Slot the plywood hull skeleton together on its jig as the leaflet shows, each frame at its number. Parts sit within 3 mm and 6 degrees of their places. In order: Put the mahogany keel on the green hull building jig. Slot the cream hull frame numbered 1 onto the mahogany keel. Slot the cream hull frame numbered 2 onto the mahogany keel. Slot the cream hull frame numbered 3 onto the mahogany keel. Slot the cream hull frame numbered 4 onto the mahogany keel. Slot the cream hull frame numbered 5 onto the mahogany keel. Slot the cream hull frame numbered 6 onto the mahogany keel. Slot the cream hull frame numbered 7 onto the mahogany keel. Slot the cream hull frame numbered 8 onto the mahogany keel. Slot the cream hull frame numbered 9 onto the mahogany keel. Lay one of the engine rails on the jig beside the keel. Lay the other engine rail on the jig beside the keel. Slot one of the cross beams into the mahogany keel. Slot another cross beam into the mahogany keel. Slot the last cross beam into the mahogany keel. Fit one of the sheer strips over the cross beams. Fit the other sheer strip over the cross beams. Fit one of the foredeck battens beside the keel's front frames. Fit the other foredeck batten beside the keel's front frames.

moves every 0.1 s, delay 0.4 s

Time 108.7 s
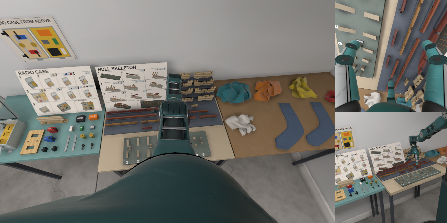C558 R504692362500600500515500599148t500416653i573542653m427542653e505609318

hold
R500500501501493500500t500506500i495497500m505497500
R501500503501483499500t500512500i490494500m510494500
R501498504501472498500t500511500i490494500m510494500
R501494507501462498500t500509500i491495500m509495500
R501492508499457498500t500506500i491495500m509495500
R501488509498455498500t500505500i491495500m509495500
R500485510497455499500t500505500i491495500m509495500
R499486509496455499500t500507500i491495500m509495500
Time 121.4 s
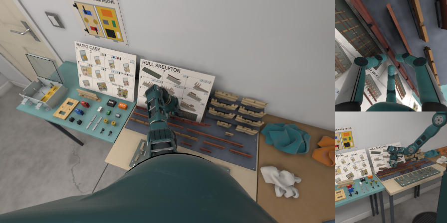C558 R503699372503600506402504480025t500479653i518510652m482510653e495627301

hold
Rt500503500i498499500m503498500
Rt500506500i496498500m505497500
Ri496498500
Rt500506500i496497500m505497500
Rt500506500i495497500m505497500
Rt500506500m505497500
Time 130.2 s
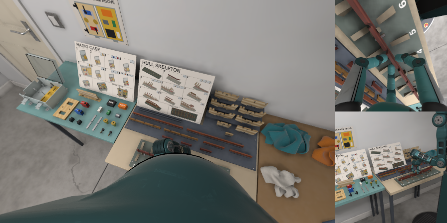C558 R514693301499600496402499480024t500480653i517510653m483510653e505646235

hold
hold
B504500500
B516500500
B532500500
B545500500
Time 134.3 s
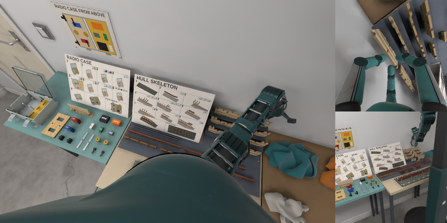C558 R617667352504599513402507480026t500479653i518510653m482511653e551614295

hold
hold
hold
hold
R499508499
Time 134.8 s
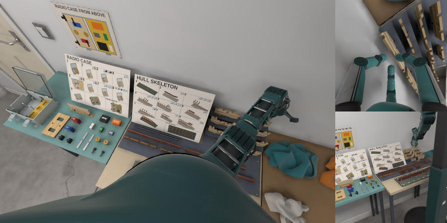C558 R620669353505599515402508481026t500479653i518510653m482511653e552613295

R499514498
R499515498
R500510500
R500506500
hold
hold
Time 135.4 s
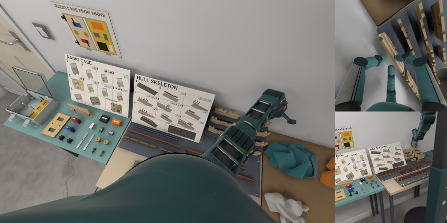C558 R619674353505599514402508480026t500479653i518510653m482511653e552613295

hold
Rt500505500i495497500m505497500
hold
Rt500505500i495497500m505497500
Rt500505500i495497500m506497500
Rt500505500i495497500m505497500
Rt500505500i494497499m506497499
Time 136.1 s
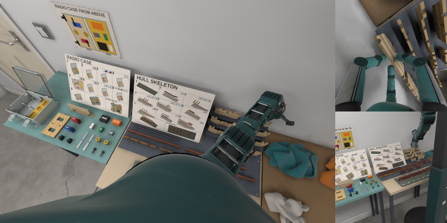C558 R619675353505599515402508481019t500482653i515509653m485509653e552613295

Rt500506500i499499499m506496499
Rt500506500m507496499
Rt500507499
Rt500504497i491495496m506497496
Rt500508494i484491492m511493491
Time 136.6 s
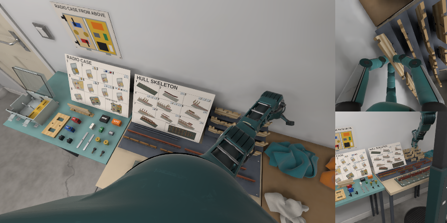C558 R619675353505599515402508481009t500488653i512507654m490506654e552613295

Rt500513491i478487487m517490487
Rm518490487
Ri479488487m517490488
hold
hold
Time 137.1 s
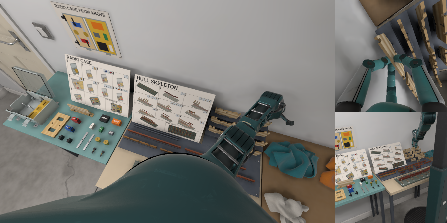C558 R619675353505599514402508481003t500493652i512507653m494504652e552613295

hold
hold
R501499501
hold
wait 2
R500492500
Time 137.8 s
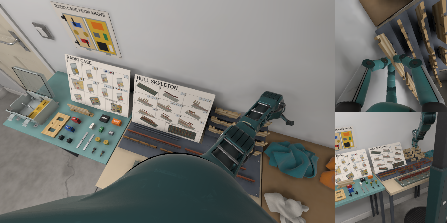C558 R619675353505599514402508480002t500493651i512507653m494503652e552613295

R499483500
R494476497498498501500
R485474491495494503500
R470475484491488507500
R455481478488483510500
R445489478490481511500
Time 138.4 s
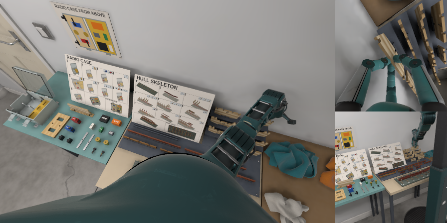C558 R619670353505599514402508480002t500493651i512507653m494503652e552614295

R440496480493482511500
R438501481496484510500
R438503482499485509500
R438505482501485508500
R438507483502486507500
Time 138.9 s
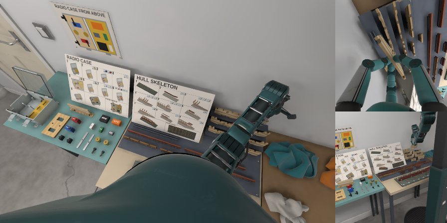C558 R598660343490599498411490456002t500493651i512507653m494503652e543624290

R438508482502486505500
R438508482503486503500
R438508481504486502500
R437508480504486501500
R438509480504486500500
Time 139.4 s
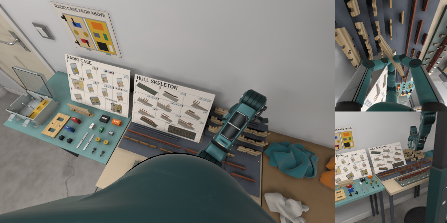C558 R565662333479598495427481434002t500493651i512507653m494503652e527637278

R438509480504485499500
R439509478504484498500
R440509477504484497500
R440509477503484497500
R441509477503484497500
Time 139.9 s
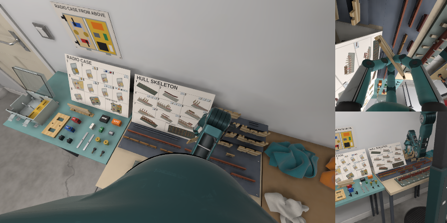C558 R532666322480598497447487416002t500493651i512507653m494503652e509646258

R446509477503485497500
R449508477502486496500
R452508478501486496500
R454508479501486497500
R455508479500487497500
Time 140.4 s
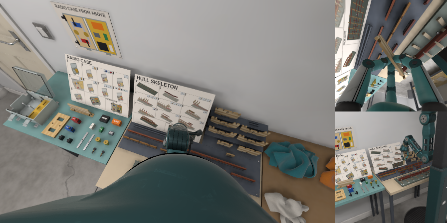C558 R501671310489599498474495404002t500493651i512507653m494503652e505646235

R455508478500487496500
R453508477500486496500
R455509476499486496500
R464509481499488496500
R475509487499492498500
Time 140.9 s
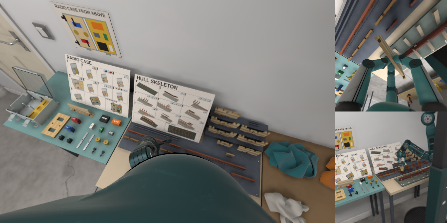C558 R476675297497600499499499400002t500493651i512507653m494503652e515645235

R487506494499496500500
hold
R500500500
hold
hold
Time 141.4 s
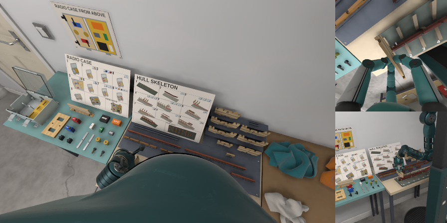C558 R458679287505600499519498402002t500493651i512507653m494503652e513646242

hold
hold
hold
hold
R500504500500500498500
R500509501
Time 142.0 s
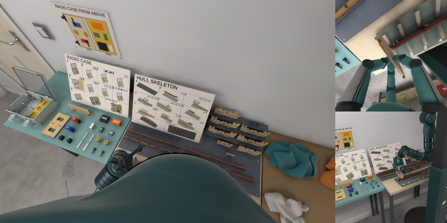C558 R458680287504600499520498402002t500493651i512507653m494503652e513646242

R499514501500500498500
R500516500
R500514500
R500512500
R500511500
R500510500
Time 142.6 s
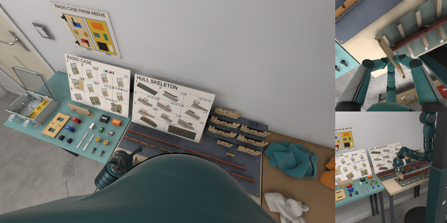C558 R458684288507600498520497402002t500493651i512507653m494503652e513646242

R500507500
R500505500
hold
hold
hold
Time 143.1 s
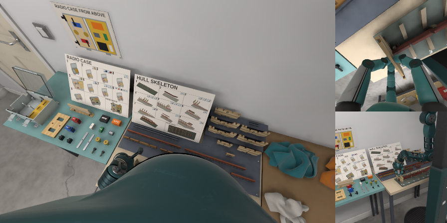C558 R457690288507600499520497402002t500493651i512507653m494503652e515646242

Rt500510494i481489488m514492490
Rt500501498i490494494m505497496
Rt500492501i500500498m494504500
Rt500489501i504502499m490506501
Rt500489502i504502499m489506501
Rm492505501
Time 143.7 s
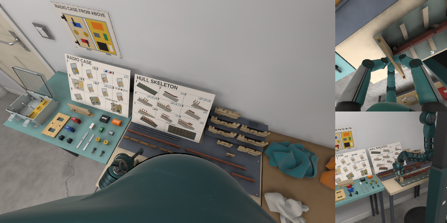C558 R457691288507600499520497402002t500493651i512507653m494503652e515646242

Rt500498500m497502500
Rt500501500m500500501
Rm501499500
hold
Ri499500500
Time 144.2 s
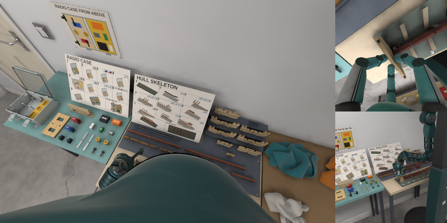C558 R457691288507600499520497402022t500480653i516509652m483510652e515646242

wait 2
R502486501500501500500t500497500i502501500m498501500
R507471503500503501500
R523467510500507501500
R541471517500511501500
R551478521500514502500
R554486522501515502500
R554491522501515501500
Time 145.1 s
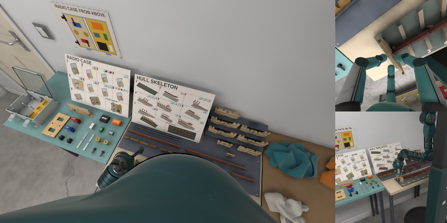C558 R460683289505600499516498401024t500479653i517510652m482510652e515646241

R553494521501515500500
R553495521501515500500
R554495522501516500500
R557494523501517499500
R559494523501518499500
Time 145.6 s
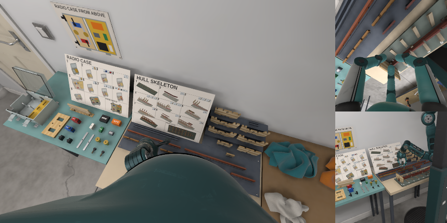C558 R487674300501600498490498400025t500479653i518510652m482510652e511645231

R560494523501518499500
R560495523501518499500
R561495522501519499500
R561496522502519499500
R561497522502518498500
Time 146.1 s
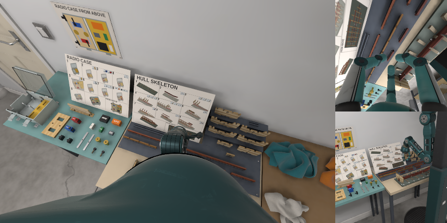C558 R516671312499600499460499408025t500479653i518510652m482510652e503647242

R561498522502518498500
R561498521502518499500
R561499521502518499500
R561500521502519499500
R561502521503519499500
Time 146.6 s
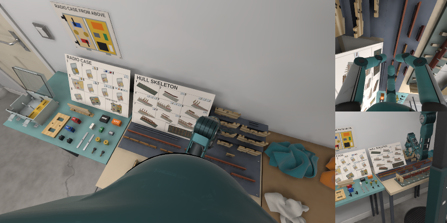C558 R549669324500600501432501427025t500479653i518510652m482510652e512645262

R562503521503519498500
R560504521503518498500
R556506519503517499500
R551510517504516499500
R536512513503512499500
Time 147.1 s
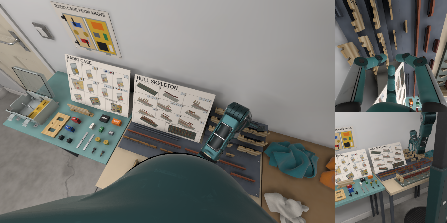C558 R581669335501600505411503454025t500479653i518510652m482510652e529637278

R520512508502507499500
R508508504
R502503501
hold
hold
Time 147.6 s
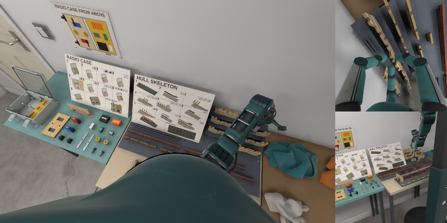C558 R606674344503600509402504480025t500479653i518510652m482510652e542626287

hold
hold
hold
R500508500
R500517500500501500500
R500521500
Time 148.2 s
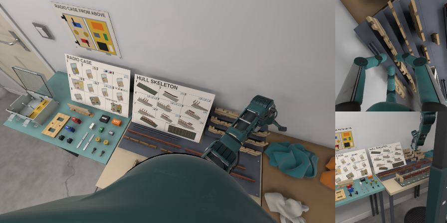C558 R607675344504599510402505480025t500479653i518510652m482510652e542626288

R500520500
R500516500
R499512500
R499506500
hold
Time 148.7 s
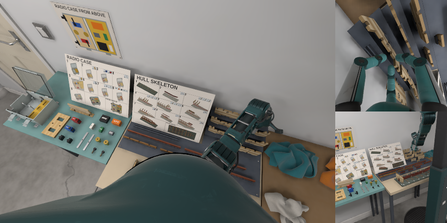C558 R607683344503599510402505481025t500479653i518510652m482510652e542626288

hold
Rt500509500i493496501m508496500
Ri491495499
Ri490494498
Ri489494496
Rt500502499i488493494m503499499
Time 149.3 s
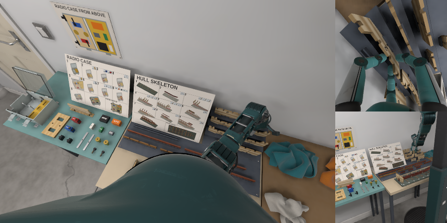C558 R607686344504599510402506481023t500480653i517510653m483510653e542626287

Rt500504499i487493494m504498499
Rt500505498i488493493m505497498
Rt500506497m507496497
Rt500506496m507496496
Rt500507496m508495495
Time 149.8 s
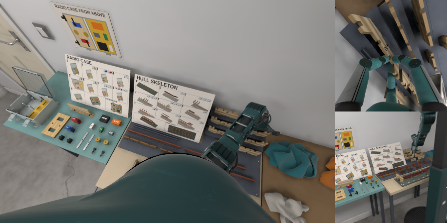C558 R607686344504599510402505481009t500487653i510506652m488507653e542626287

hold
hold
R500492500
R500484499500499500500
R499478493499494499500
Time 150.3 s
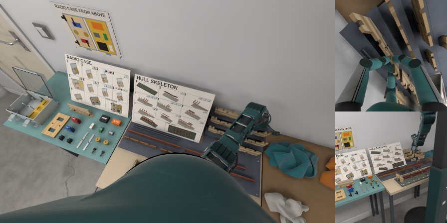C558 R607686344504599510402505481007t500489652i511506653m490506652e542626287

R495476485497489498500
R483479475494483497500
R469483468493479496500
R455490468493481497500
R445496472493485498500
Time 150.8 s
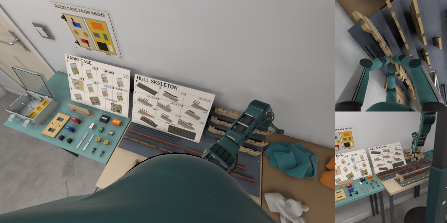C558 R606676339505600507405507470006t500490651i511506653m491505652e540629284

R440501476493488499500
R439503479493490500500
R438505479493491500500
R438506479493491500500
R439507478492489500500
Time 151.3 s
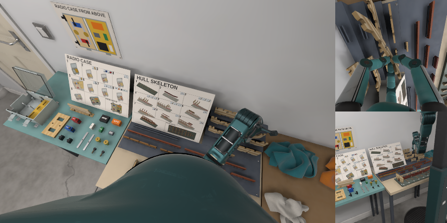C558 R583673325510600498417507444006t500490651i511506653m491505652e523642270

R440507478492487501500
R440508477492485502500
R439508476492484502500
R440508476492482503500
R440507475492480504500
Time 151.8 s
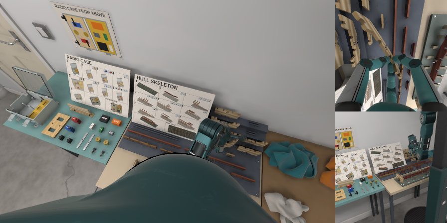C558 R551675313513598488430500428006t500490651i511506653m491505651e506647253

R441507475493480505500
R441506475495480506500
R441506474496480507500
R443505474498481506500
R447505475500482506500
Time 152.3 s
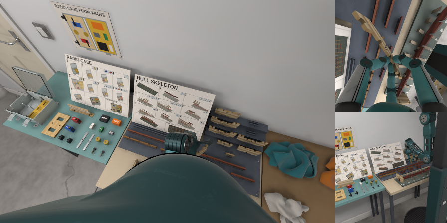C558 R519679299515597479459487410006t500490651i511506653m491505651e504646234

R452505476502484505500
R456504478503486505500
R459504479504487504500
R463505480505487504500
R466506481506488503500
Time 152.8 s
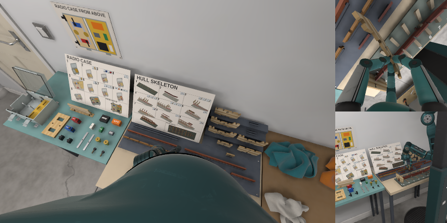C558 R490681285514598483494484402006t500490651i511506653m491505651e518643227

R473507485505491503500
R481508490503494502500
R491505495
R497502499500499501500
R499500500
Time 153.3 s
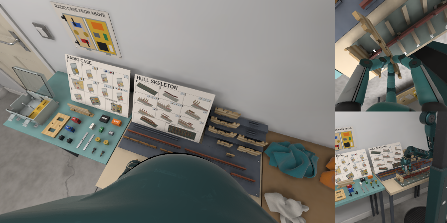C558 R472683275511599496517494402006t500490651i511506653m491505651e528643238

R500500500
hold
hold
hold
R500504500503500502500
R500508500505500503500
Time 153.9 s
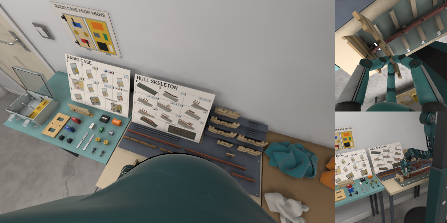C558 R469685274510599497519495402006t500490651i511506653m491505651e528643240

R500513500
R500515500501499501500
R500514500
R500512500
R500511500
R500510500
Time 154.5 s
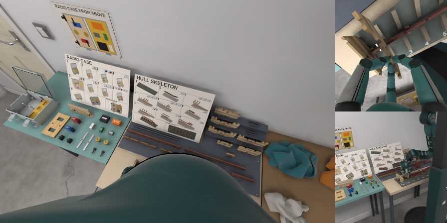C558 R469690274507600501520500402006t500490651i511506653m491505651e532642240

R500508500
R500505500
hold
hold
Rt500493500i504502500m493504500
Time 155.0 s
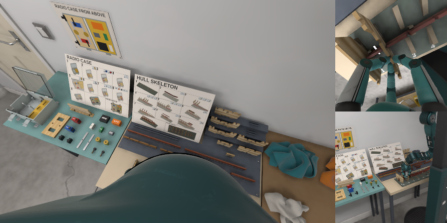C558 R469696274507600501520500402006t500490651i511506653m491505651e533641240

Rt500489499i507504500m493504499
Rt500491498i507504499m493504499
Rt500494500i505503500m493504500
Rt500500501i501500500m498501501
Rt500502503i498499501m500500502
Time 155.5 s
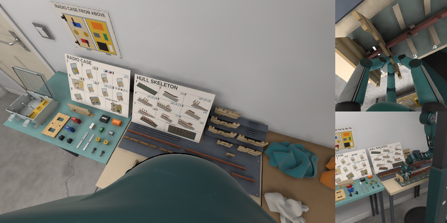C558 R469696274507600501520500402010t500487651i512507653m489506651e533641240

Rt500503502i498499500m502499502
Ri498499500m502499501
hold
hold
hold
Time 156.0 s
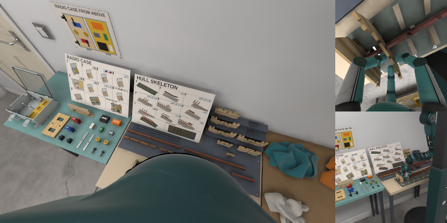C558 R469696274507600501520500402022t500481652i517510653m483510652e533641240

R500486500t500497500i503502500m497502500
R501471501500501500500
R510464508498503499500t500497500
R521464516497505497500
R529474521496506495500
R534485524496508494500
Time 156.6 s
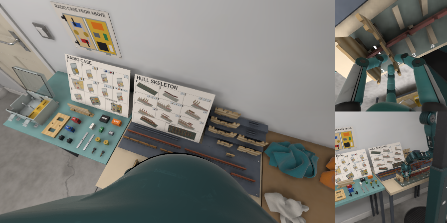C558 R469690274507600501520500402024t500480652i517510653m482510652e532641240

R538492526497510494500
R541495527499511494500
R545496527500513494500
R549497527502515494500
R552497528504518495500
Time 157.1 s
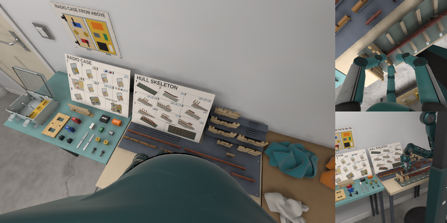C558 R485678286514599493506492400026t500479653i518511653m481511652e523643229

R554498528505520495500
R556498527507521496500
R557498525508521497500
R558498524509520498500
R558499523509520498500
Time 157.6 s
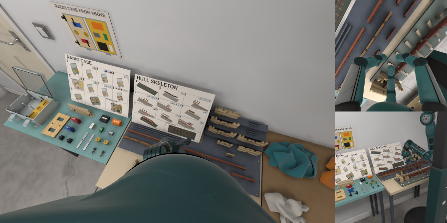C558 R512676300519598491476496403026t500479653i518511653m481511653e507645229

R559500521509520500500
R559501521509519501500
R559501520508518502500
R559501520507517503500
R560502519507517504500
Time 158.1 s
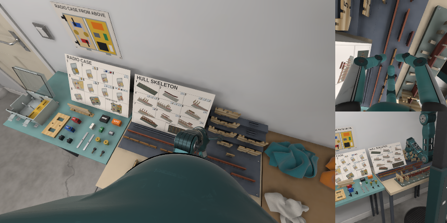C558 R543675313518598498442509419026t500479653i518511653m481511653e502647243

R560503519507518505500
R559503519506519505500
R559504519505520505500
R556506518504521505500
R549508516504521505500
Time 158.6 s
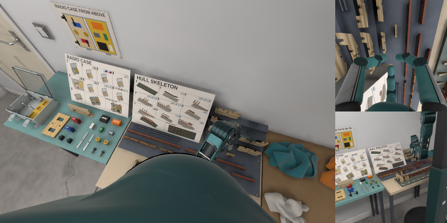C558 R578676324510599506416512447026t500479653i518511653m481511653e515645262

R535509512503516504500
R520509508502510502500
R508506505501505500500
hold
hold
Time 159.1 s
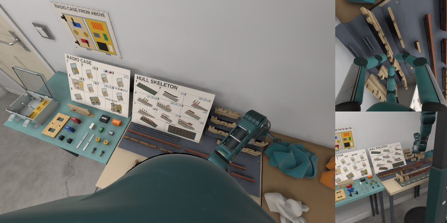C558 R601679331503600510403505477026t500479653i518511653m481511653e535635277

hold
hold
hold
hold
R499509500
